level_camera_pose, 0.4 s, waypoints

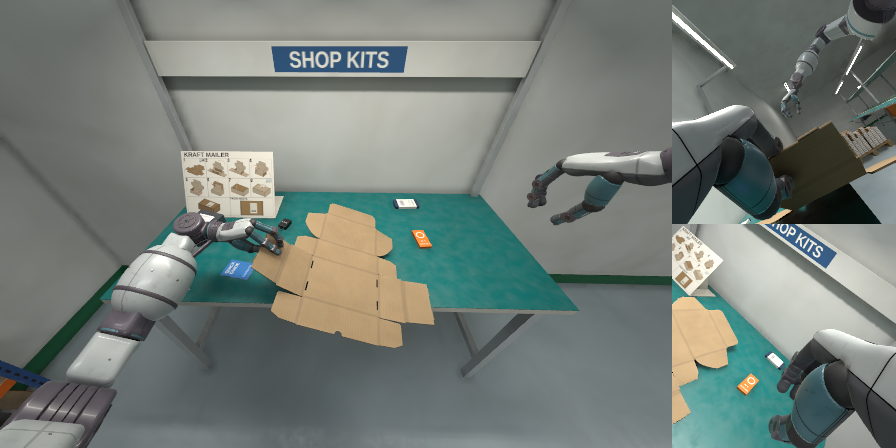R 473 294 403, -5 98 17, -30 -18 94, 33, tips 21 32 153, 30 84 155, 5 85 155. L -188 497 473, 78 62 -4, -62 78 5, 0, tips 23 -51 148, 35 -68 157, 5 -71 155. Base. Head 0 40. Camera 1464, 0 64 77, 100 0 0
R618573351495598517470482594033t500500500i500500500m500500500 L453624368578562496438578505000t500500500i500500500m500500500 B500500500 E500500

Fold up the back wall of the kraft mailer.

Rt500499500 L450630368578562496438578505000t503490496i497509497m500502499
